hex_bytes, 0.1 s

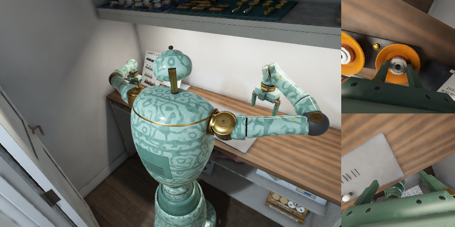R 404 685 823, -1 100 -2, 56 -1 -83, 110. L -367 860 1430, 0 100 0, -88 0 47, 45. Base. Camera 1772, -7 63 78, 99 10 0

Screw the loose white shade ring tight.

800800800800800800000800800800800800800757800800800
